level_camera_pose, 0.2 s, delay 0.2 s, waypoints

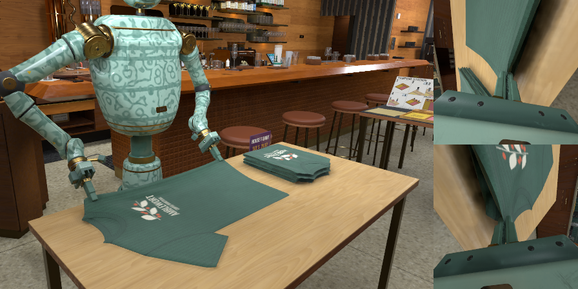R -412 547 1090, 51 68 -53, 47 -73 -49, 4. L 27 545 1514, 51 69 -52, -48 72 49, 3. Base. Camera 597, 1 30 95, 100 -3 0
R397637522551568447547427451004 L507636628551569448452572549003 B500500500

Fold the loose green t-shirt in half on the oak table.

R395642525553564444545423454000 L504641631553565446454576547000
